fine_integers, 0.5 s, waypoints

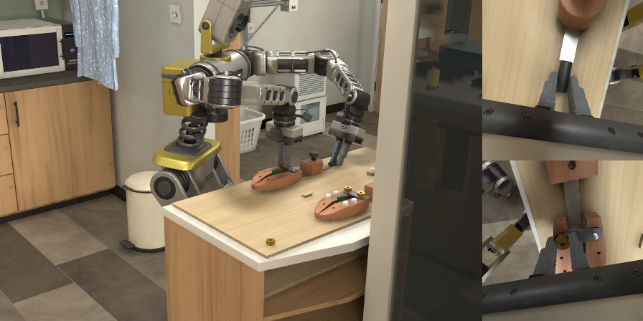R 334 -158 61, 0 0 -100, 91 -42 0, 20. L 458 22 25, -20 -37 -91, -88 48 0, 17. Base. Camera 897 -1921 712, -35 88 -33, 93 37 1
33373,-15830,6104,-26416,-16980,-11,1970,45819,2179,2518,14064,-23637,3129,1748,0,0,0

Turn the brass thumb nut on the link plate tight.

33457,-15765,6131,-31407,-266,-5,0,45788,2174,2496,13863,-23743,3097,1179,-2,-2,2
